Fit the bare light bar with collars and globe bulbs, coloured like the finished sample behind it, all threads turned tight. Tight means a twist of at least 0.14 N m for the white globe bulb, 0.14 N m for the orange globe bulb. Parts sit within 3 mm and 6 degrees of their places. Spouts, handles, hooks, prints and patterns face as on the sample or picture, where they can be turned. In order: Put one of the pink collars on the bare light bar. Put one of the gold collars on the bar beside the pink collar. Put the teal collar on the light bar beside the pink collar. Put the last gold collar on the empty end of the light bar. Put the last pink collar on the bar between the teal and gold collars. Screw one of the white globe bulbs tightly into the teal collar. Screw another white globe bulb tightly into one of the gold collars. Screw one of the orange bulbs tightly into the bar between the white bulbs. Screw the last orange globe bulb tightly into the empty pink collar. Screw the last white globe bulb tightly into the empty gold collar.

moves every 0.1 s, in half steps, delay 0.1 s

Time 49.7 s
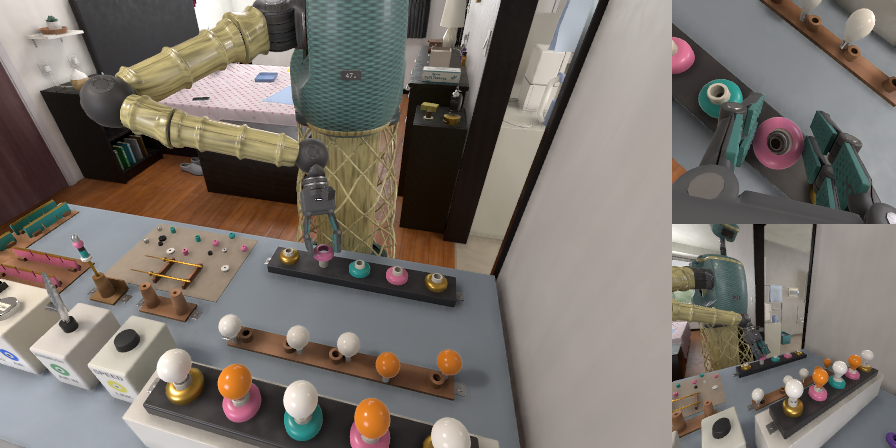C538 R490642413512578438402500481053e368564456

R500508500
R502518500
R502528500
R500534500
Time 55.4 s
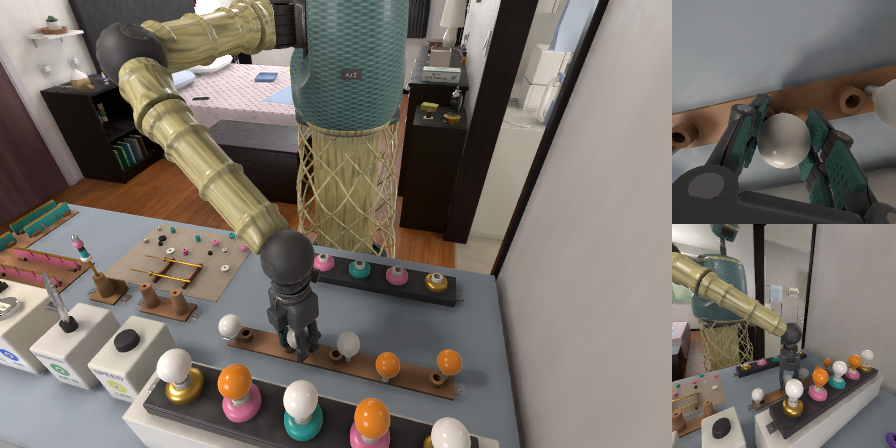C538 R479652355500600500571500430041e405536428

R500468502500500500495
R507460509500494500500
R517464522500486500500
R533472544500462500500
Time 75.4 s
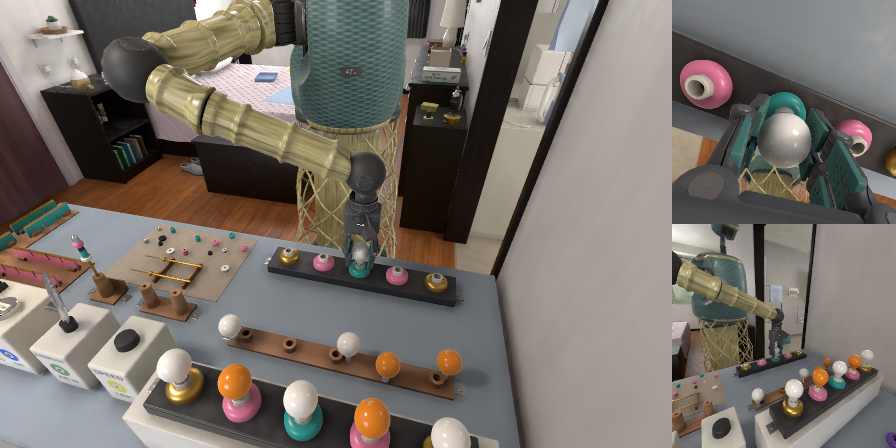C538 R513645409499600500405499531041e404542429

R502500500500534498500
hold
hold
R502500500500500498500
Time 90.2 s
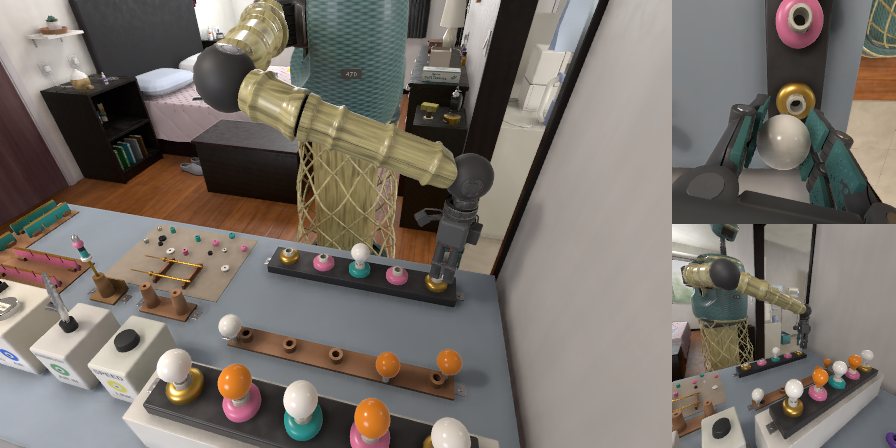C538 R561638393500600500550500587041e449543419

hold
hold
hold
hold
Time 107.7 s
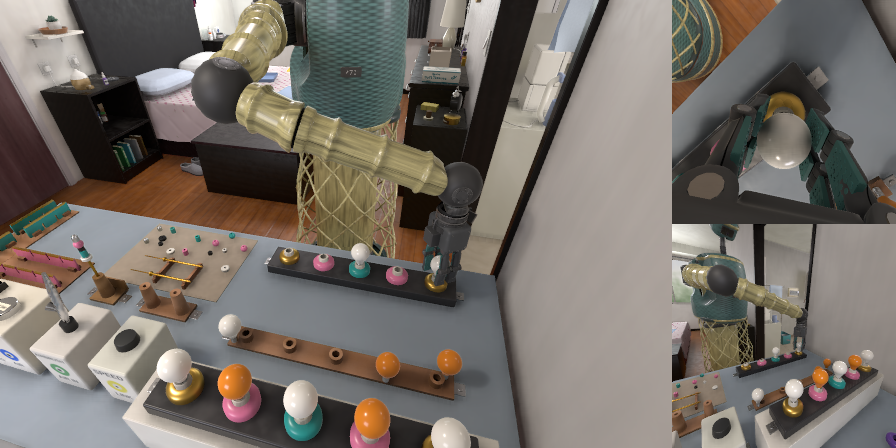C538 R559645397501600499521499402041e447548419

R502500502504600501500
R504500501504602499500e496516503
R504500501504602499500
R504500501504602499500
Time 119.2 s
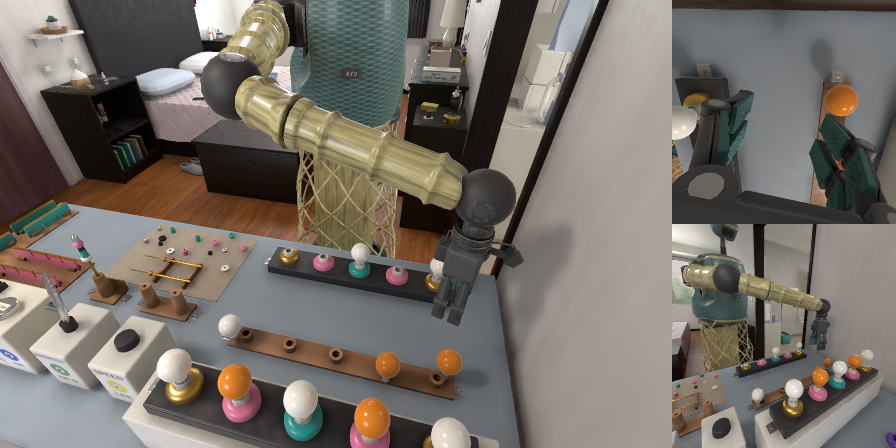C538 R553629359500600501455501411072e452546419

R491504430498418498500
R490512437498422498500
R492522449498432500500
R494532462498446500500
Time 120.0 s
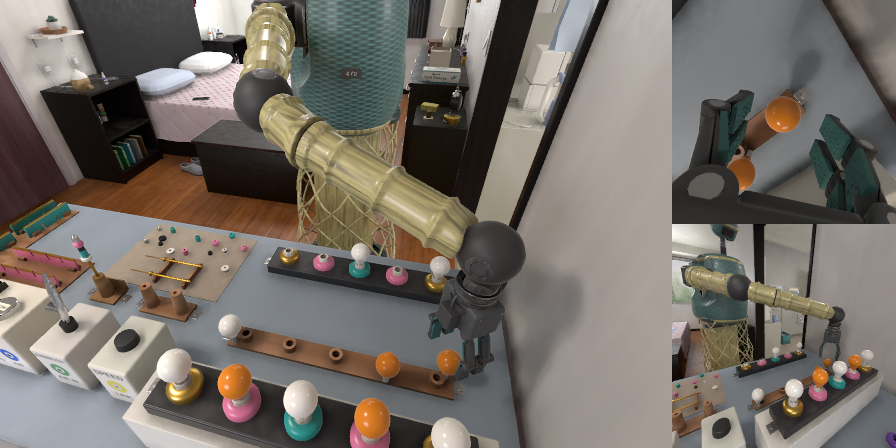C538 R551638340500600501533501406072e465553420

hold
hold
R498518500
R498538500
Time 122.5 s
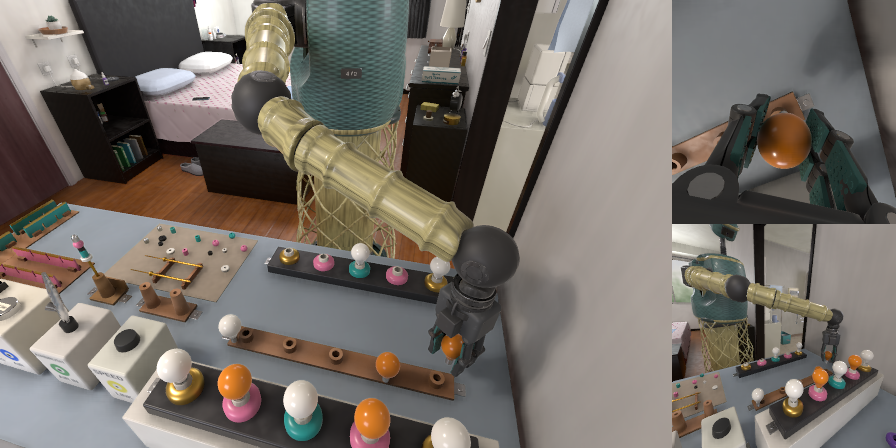C538 R550639341500600499561499421041e464554420

R491454546500396502500e451476495
R489466558502396502500
R488480567502398502500
R488490571502396500500
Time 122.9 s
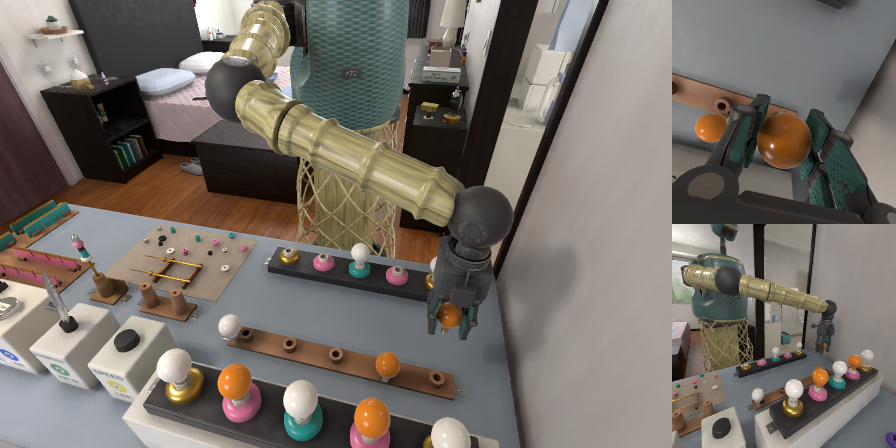C538 R548629353500600499600500495041e450547419

R488496571502394500500
R488498571502396500500
R488500569500398502500
R490502566500410502500e460500506
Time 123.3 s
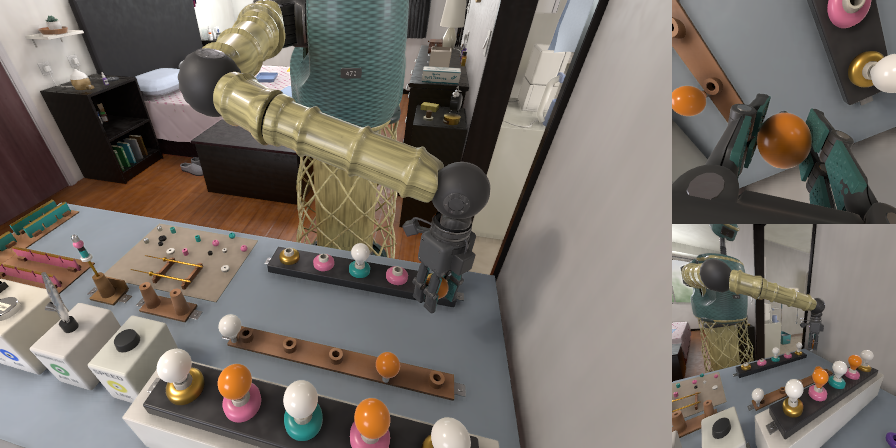C538 R546628367500600499580500559041e442545419

R492502564502428500500
R489502573502454500500
R483504590
R482512598
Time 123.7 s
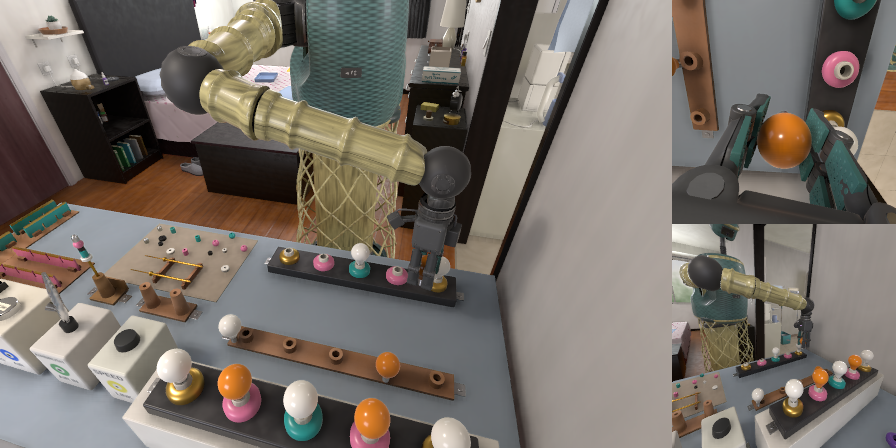C538 R543629382500600499545501589041e434544420

R484526597e469512507
R487540575e481522505
R494544541e494524503
R498532516e500520502
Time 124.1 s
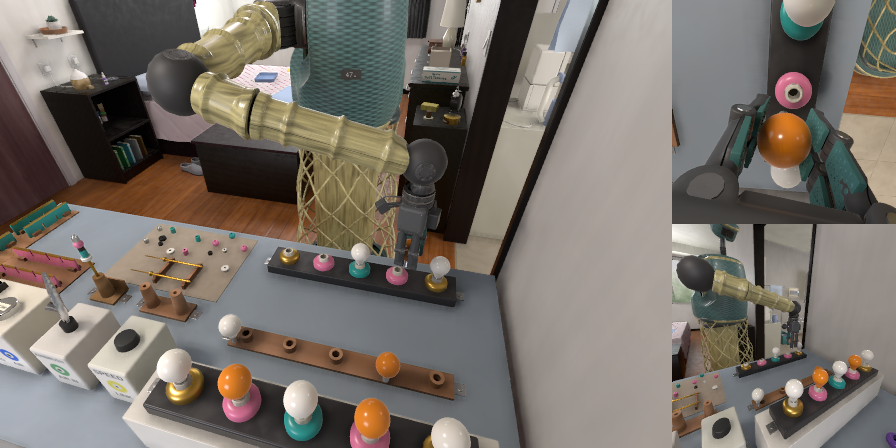C538 R540635400500600499545501589041e427545422

hold
R500504502500500500500
hold
hold
R498500500
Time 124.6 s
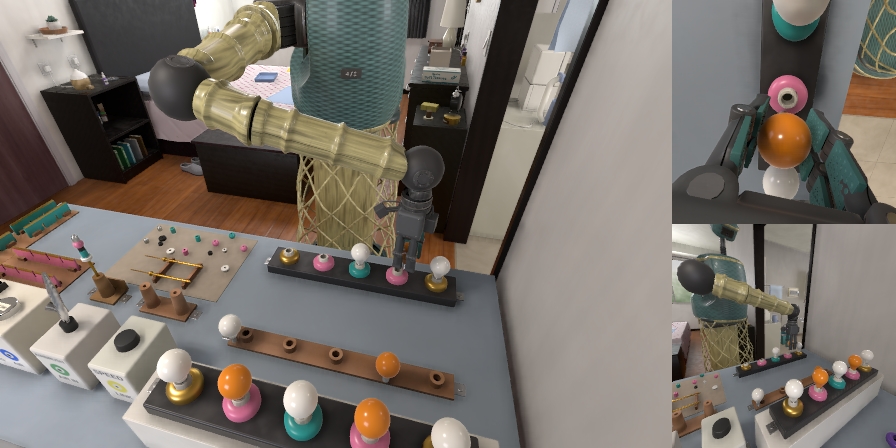C538 R540638401500600500545500589041e426548422

R494500503
R491502505
R491504505
R491504505
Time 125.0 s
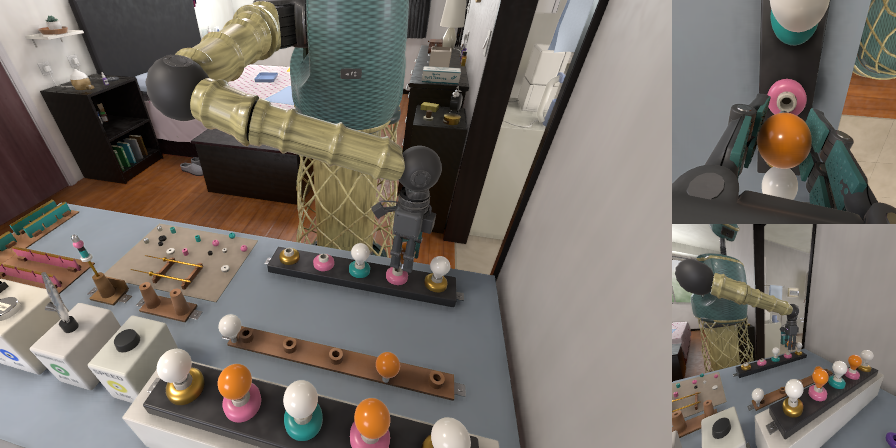C538 R539639402500600500545500589041e425548422

R493502505
R493502505
R493504505
R494508503
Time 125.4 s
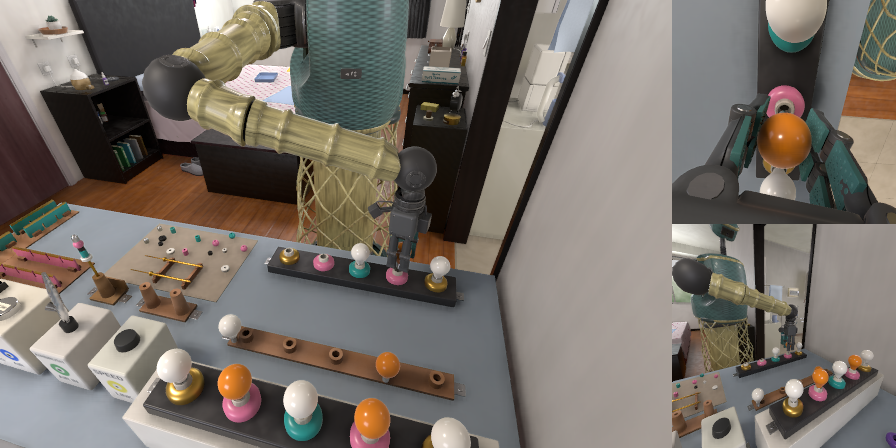C538 R537639403500600500546500589041e424548423

R498510500
R500510500
R502510500
R502510500
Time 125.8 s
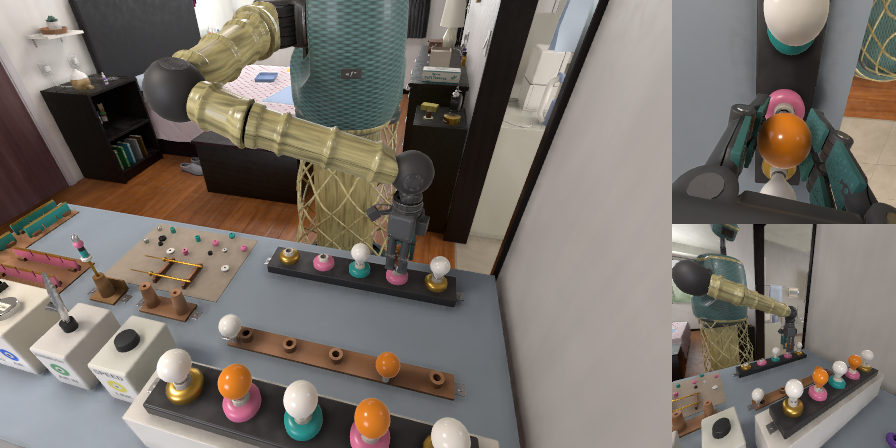C538 R536642403500600500545500589041e423549423

R500512500
R500512500
R500510500
R500510500
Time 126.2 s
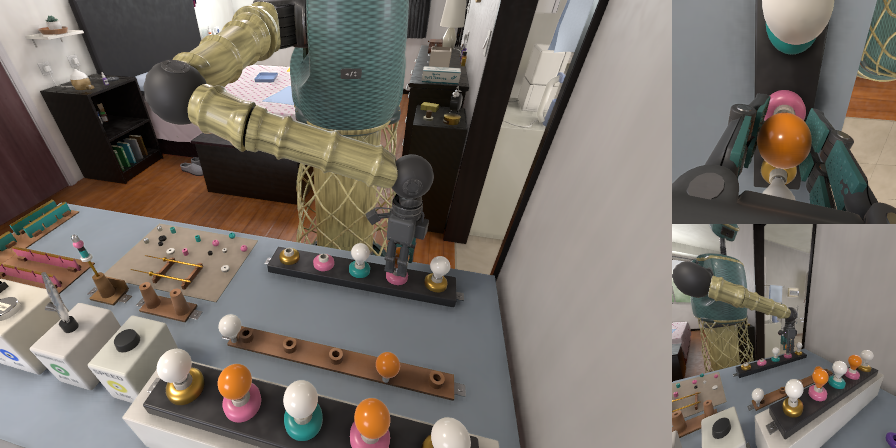C538 R536643403500600500545500589041e424550423

hold
R500500500
hold
hold
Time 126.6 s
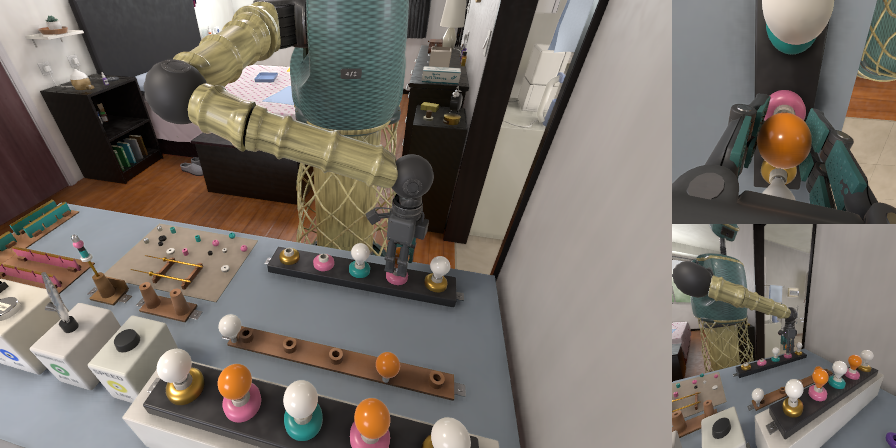C538 R536643403500600500545500589041e423550423

hold
hold
hold
R500500500500524502500
R500500500500550502500
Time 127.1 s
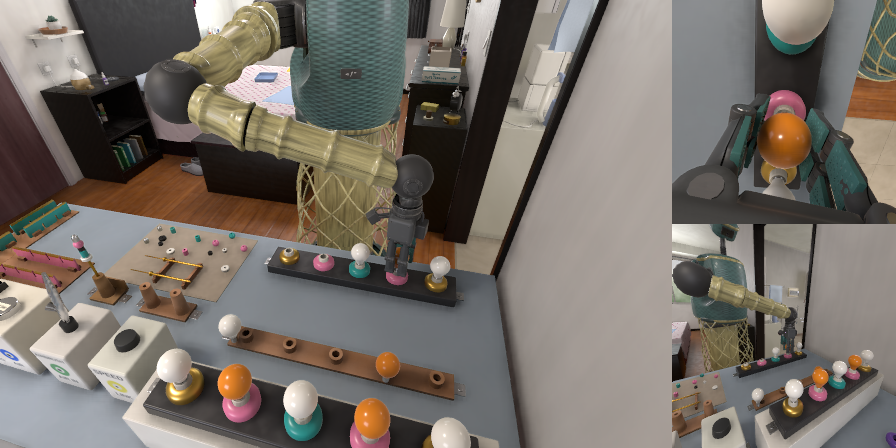C538 R536643403500600500545500589041e423550423

R500502500498574502500e498514502
R500502500498594500500
R500502500500602500500
R500502500500602502500e498516502
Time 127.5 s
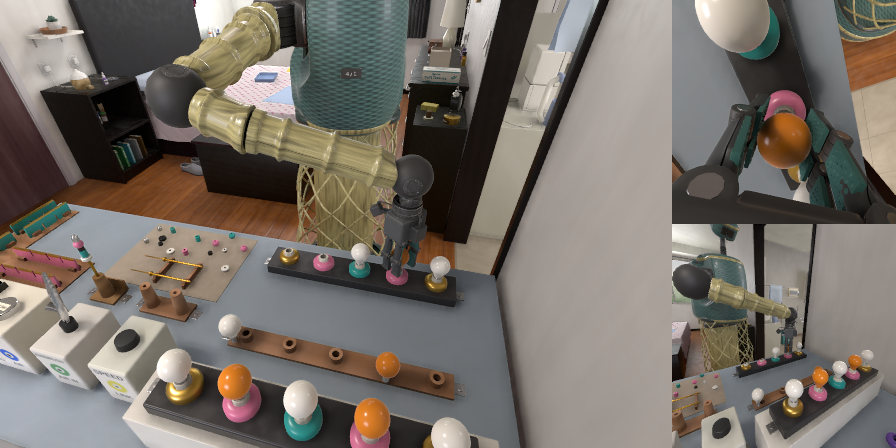C538 R536644403500600500584500554041e423552424

R500502500500604500500
R500502500500604500500e495522505
R500502500500604502500
R500502500500604500500e493528507
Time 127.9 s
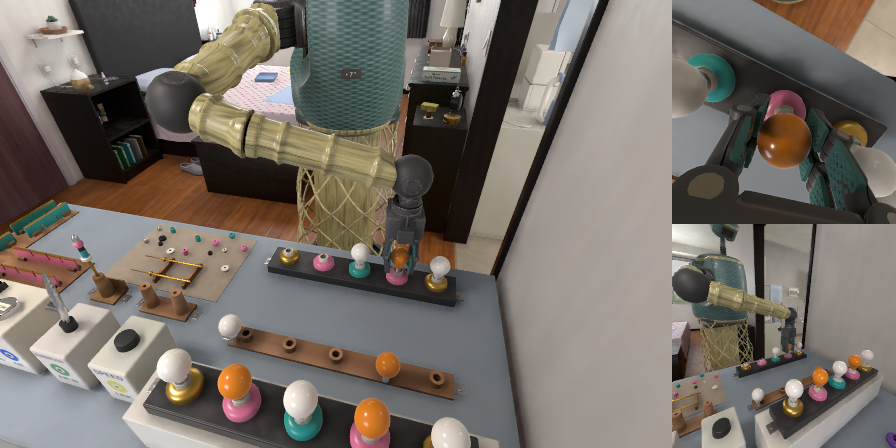C538 R536644403500600500598500479041e422556424

R500502500500604500500
R500502500500604500500
R500502502500604500500e493526507
R500500502500604500500
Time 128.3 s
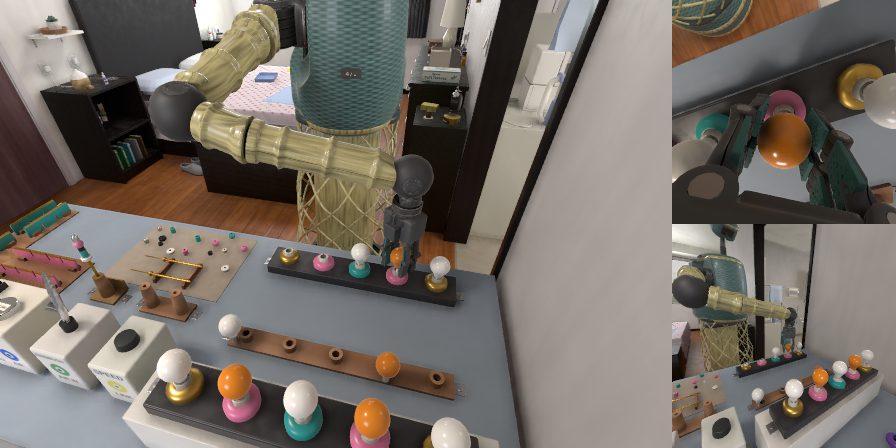C538 R536644403499600499555500416041e421560425

R500500502502604498500
R500500502500602498500e495530509
R500500502500604500500
R500500502500604500500
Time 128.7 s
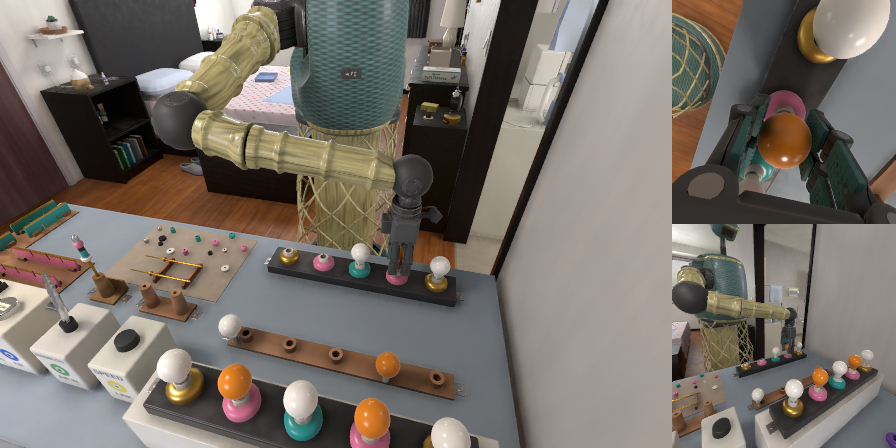C538 R536644403499600499480499402041e420566427

R500500502500604498500e499528508
R502500502500604498500
R502500502500604498500e498538512
R502500502500604498500
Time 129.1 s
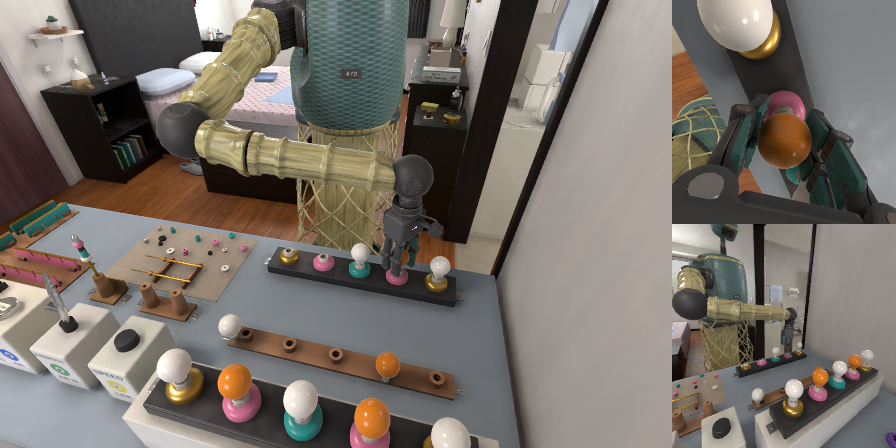C538 R536644403499600500417499444041e420572428

R502500502500604498500
R502500500500600498500e500534512
R502500500500582498500
R502500500500562498500
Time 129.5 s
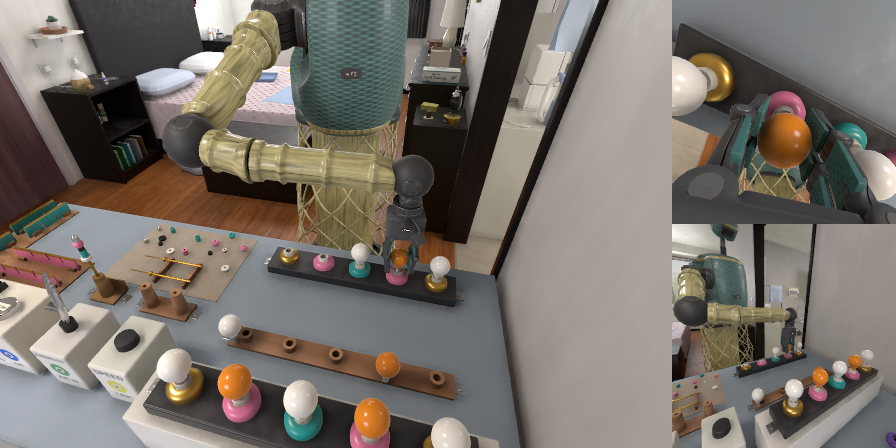C538 R536644403499600500403499526041e420581431

R502500500500534498500
hold
hold
R500500500500494498513
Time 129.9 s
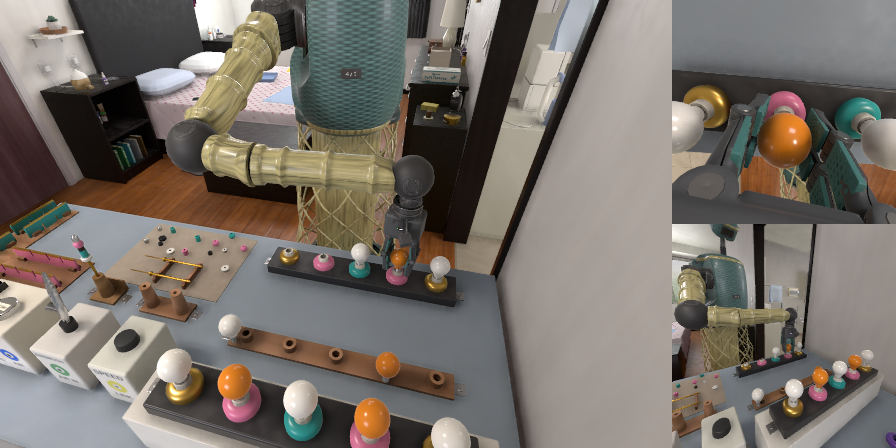C538 R536644403499600500411499545041e420582432

R500500500500484498500
R500500500500462500500
R500500502500440500500e501484494
R500500502500420500500
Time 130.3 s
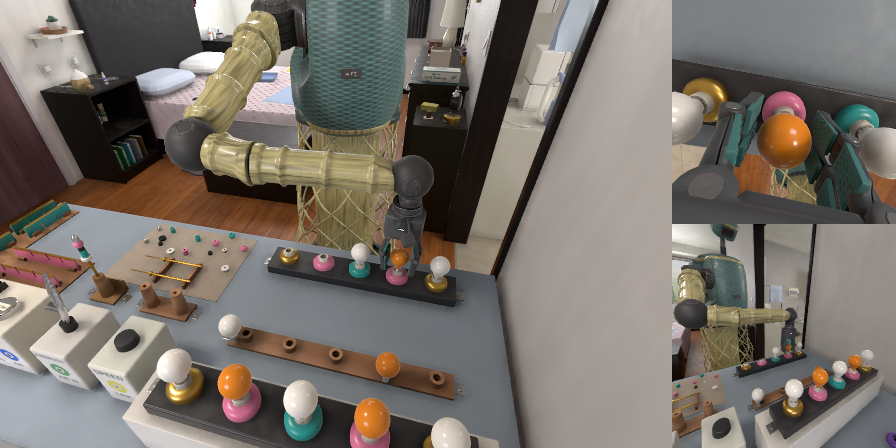C538 R536644403499600500405499532054e420580431

R500500500500406500500e497476492
R500498498500400500500
R500500500500398500500
R500498500500398500500e497472492
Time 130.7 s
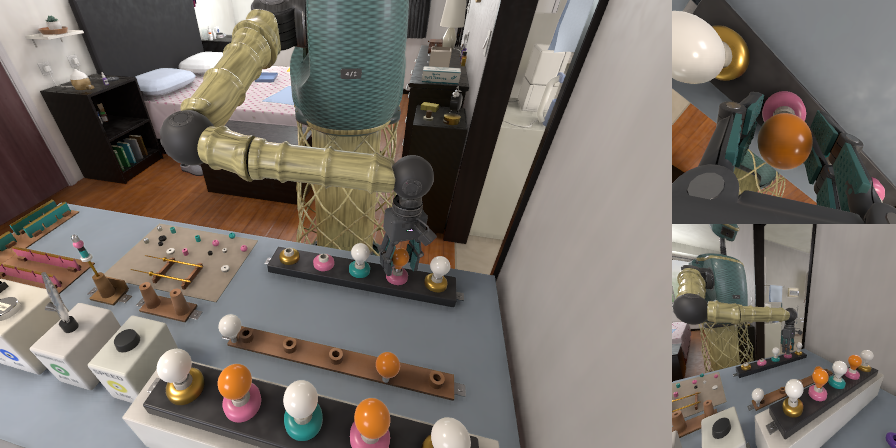C538 R536644403499600500406499467054e420575429

R500500500502400500500
R500500500500400500500
R500500500500400500500e503472491
R500498500500398500500
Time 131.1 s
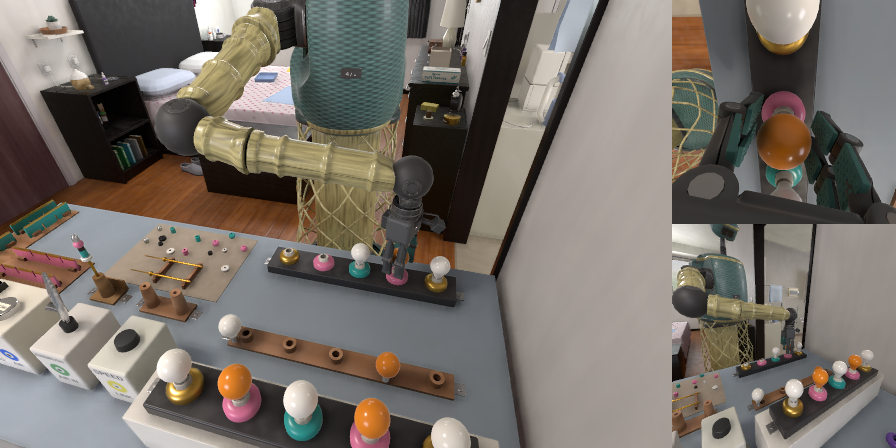C538 R536644403500600500455500411054e420568427

R500500500500398500500e503478493
R500498500500398500500
R500500500500398500500e501482496
R502498500500400500500
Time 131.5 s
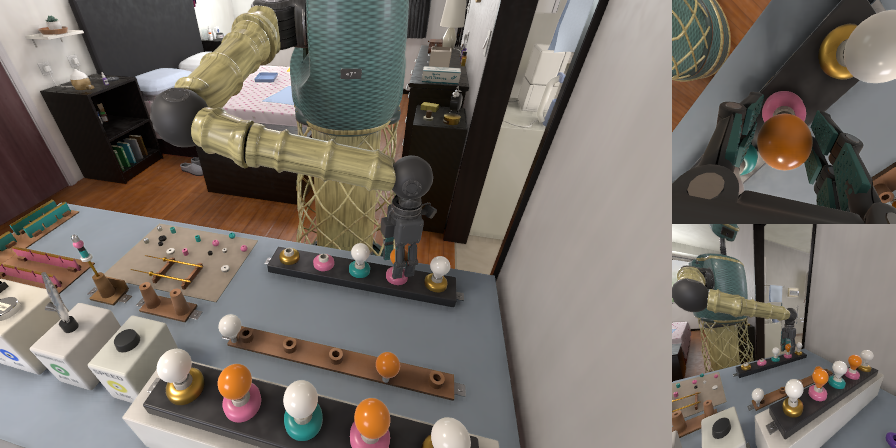C538 R536644403500600500529500404054e421563426

R500500500500400502500
R500498500500400500500e505480495
R500500500500398500500
R500500500500400500500e505482495
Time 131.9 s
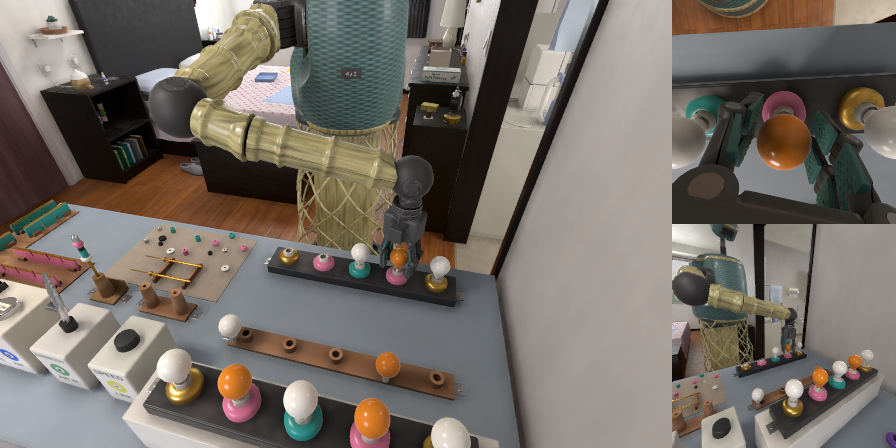C538 R536644403500600500587500451054e422558425

R502500500500400500500
R500500502500398500500e502486498
R500498500500398500500
R500500500500400500500
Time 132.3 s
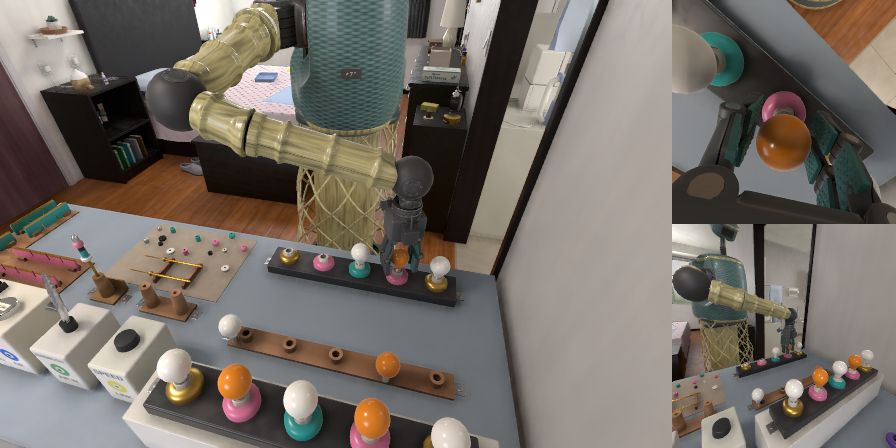C538 R536644403500600500597500524054e423554424

R500500500500402500500e504486497
R500498500500418500500
R500500502500440500500
R500500502500466500500
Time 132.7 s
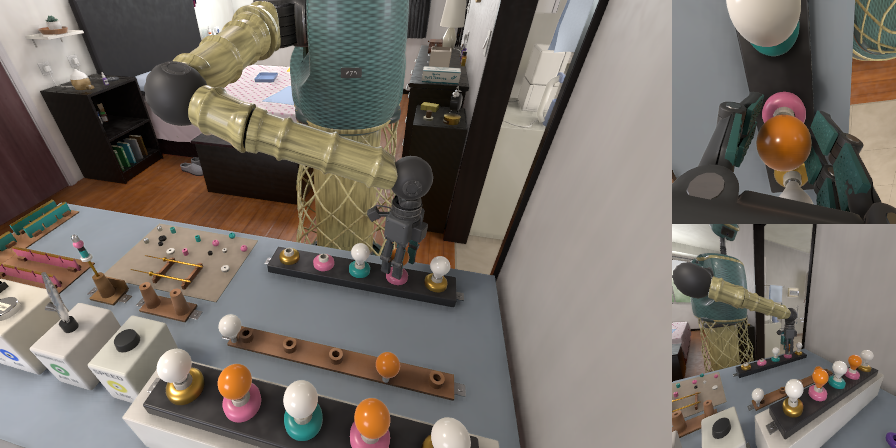C538 R536644403500600500559500581054e423550423

hold
R502498500
hold
hold
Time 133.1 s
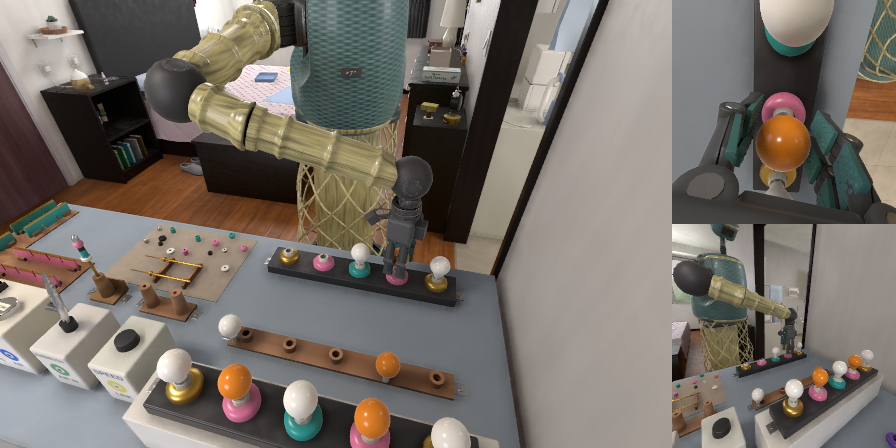C538 R536644403500600500546500589054e424549423

hold
R500500500500506500483
R500500500500514500500
R500500500500536500500e500508500
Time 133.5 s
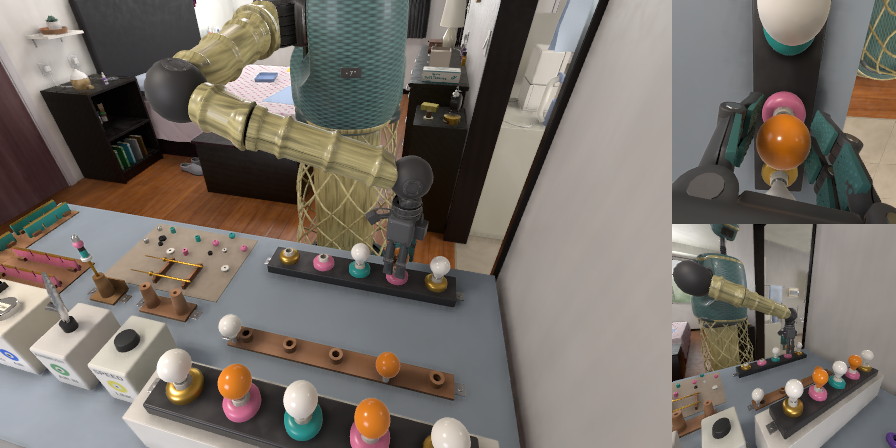C538 R536644403500600500549500587050e424549423

R500500500500560500500
R500500500500582500500e498516502
R500500500500594502495e497522505
R500500500500600500500
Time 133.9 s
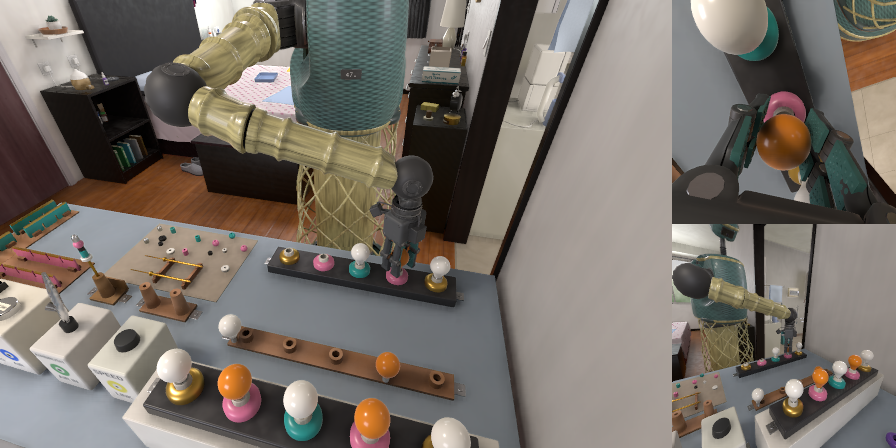C538 R536644403500600500589500546041e423553424

R500500500500602500500
R500500500500602502500e497522505
R500500500500602500500
R500500500500600500500
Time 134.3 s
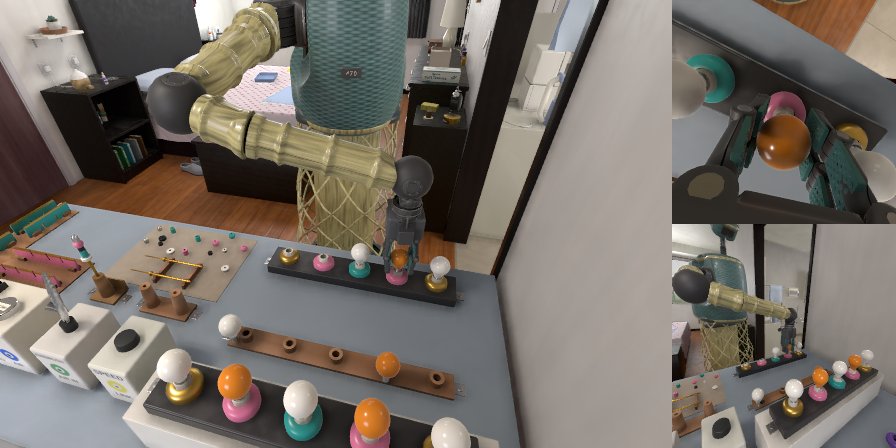C538 R536644403500600500598500481041e422556424

R500500500500600500500e497522505
R500500500500602500500
R500500500500602500500
R500500500500602500500e495526507
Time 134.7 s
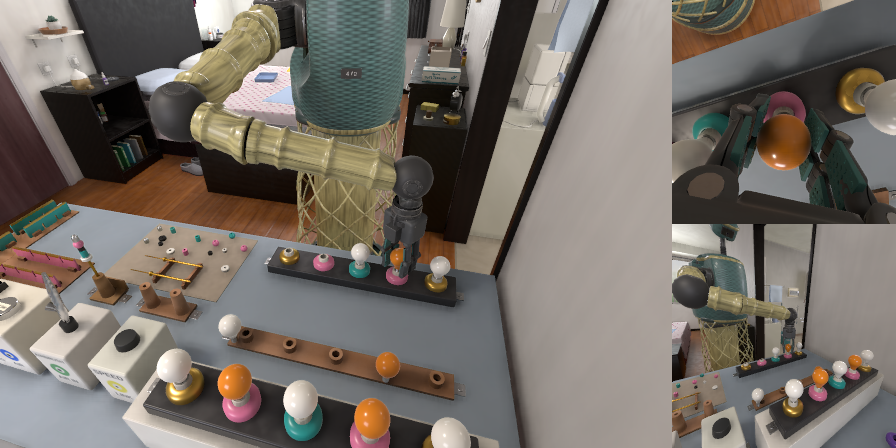C538 R536644403500600500550500413041e421561425

R500500500500600500500
R500500500500600500500
R500500500500602500500e499524506
R500500500500602500500
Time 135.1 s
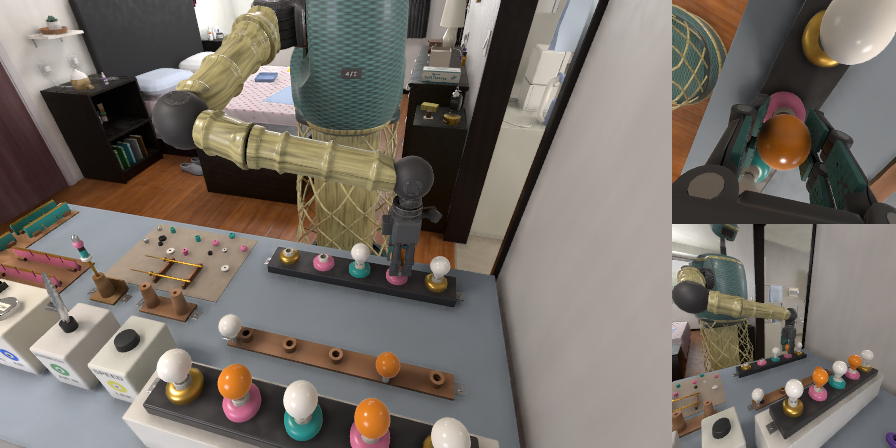C538 R536644403499600500486500401041e421565426

R500500500500600498500e495528509
R500500500500602498500
R500500500500602498500e496532511
R500500500500602498500
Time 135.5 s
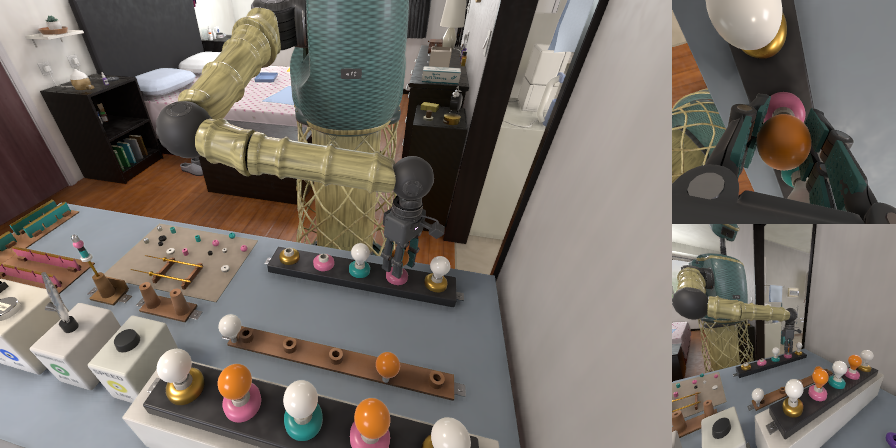C538 R536645403499600500421499438041e420571428

R500500500500602498500e498534512
R500500500500602498500
R500500500500598498500e500534512
R500500500500582498500
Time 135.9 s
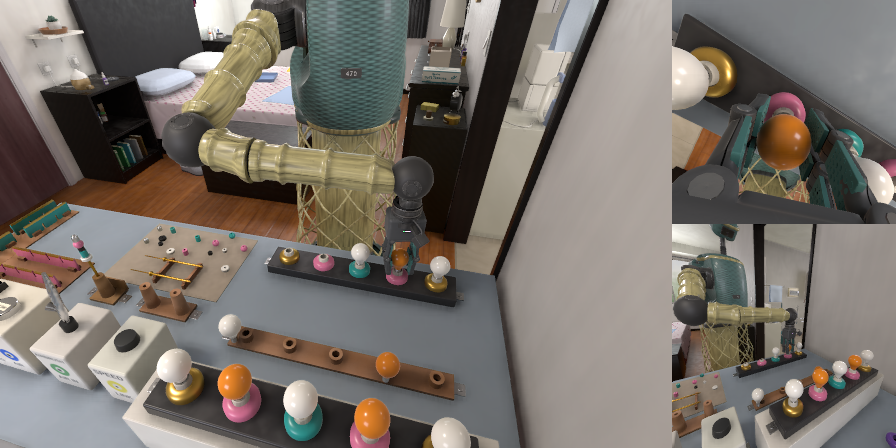C538 R536645403499600500400499509041e420577430

R500500500500562498500
R500500500500534498500
hold
hold
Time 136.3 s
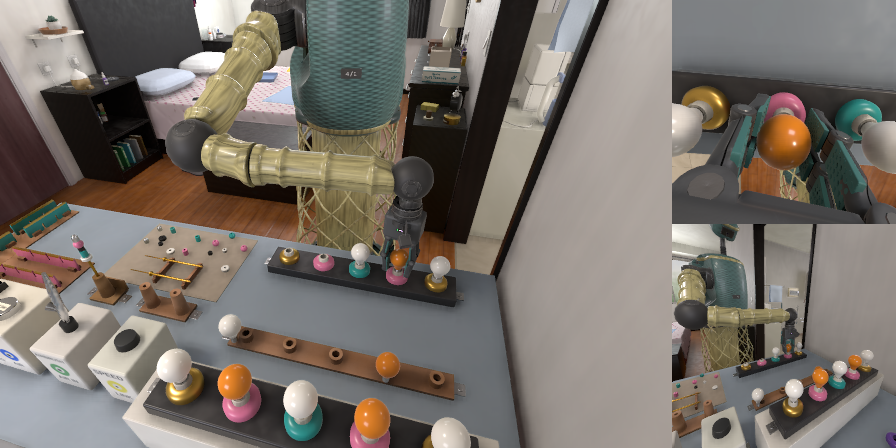C538 R536645403499600500411499546041e420581432

R500500500500494498513
R500500500500484498500
R500500502500462500500e498494498
R502500502500438500500
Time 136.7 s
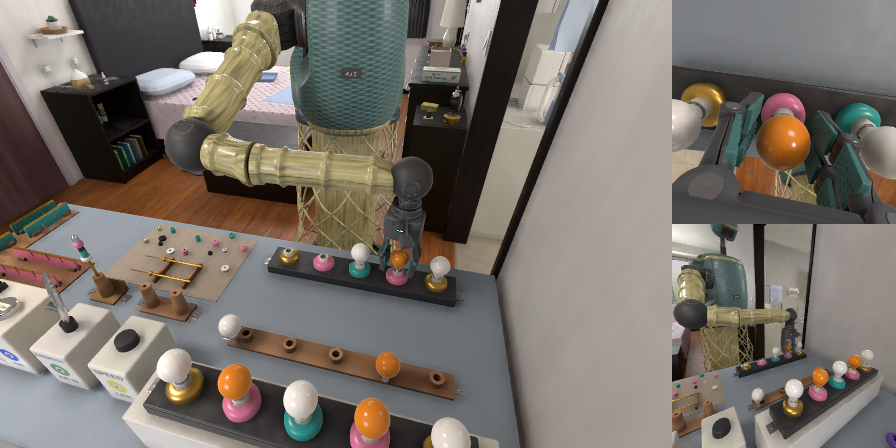C538 R536645403499600500407499538054e420581432

R502500502500418500500
R500500500500406500500e498470490
R500498500500402500500
R500500500500400500500e500472490
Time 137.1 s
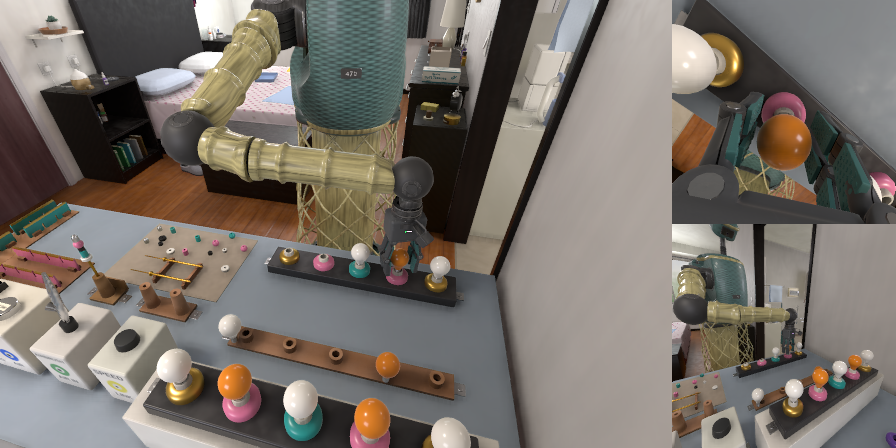C538 R536645403499600500403499476054e420576430

R502498500500398500500
R500500502500398500500e501474492
R500498500500398500500
R500500502502398500500e501476494
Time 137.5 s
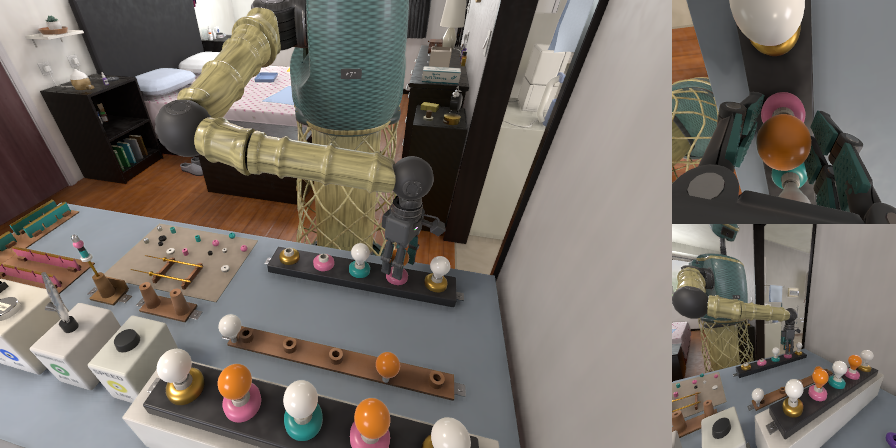C538 R536645403499600500447499415054e420570428

R500498500500400500500
R500500500500400500500e503478493
R500498500500400500500
R502500500500398500500e505476493
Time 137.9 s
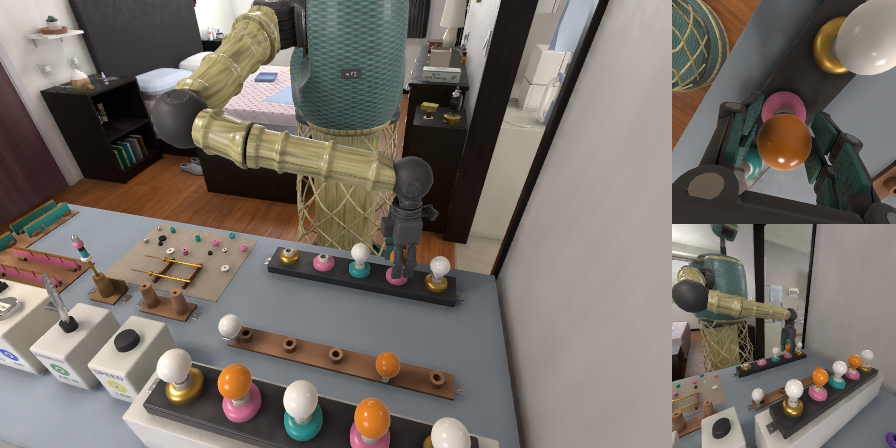C538 R536645403499600500520500402054e421564426

R500500500500398500500
R500500500500398500500e503480495
R500498500500400500500
R500500500500400500500e505480495
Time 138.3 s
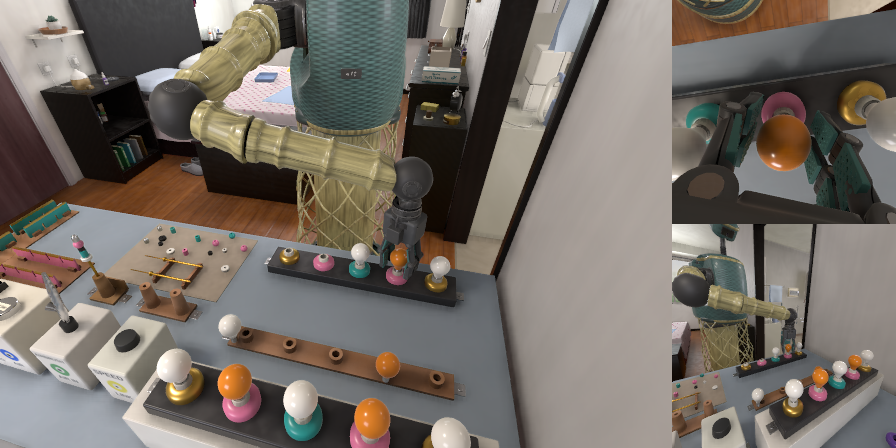C538 R536645403500600500582500443054e422559425

R500498500500400500500e507482495
R500500502500400502500
R500498500500398500500e504486497
R500498500500398500500
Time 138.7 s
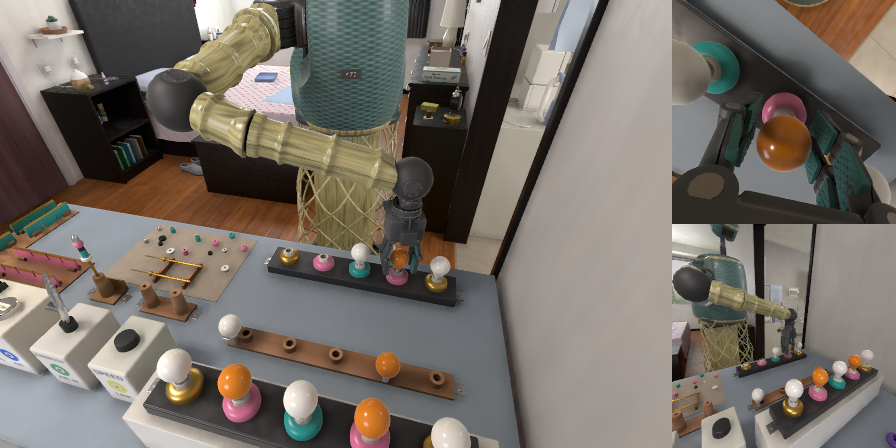C538 R536645403500600500597500525054e423554424

R500502500500400500500
R502500500500402500500e504486497
R502498500500418500500
R500500502500438500500
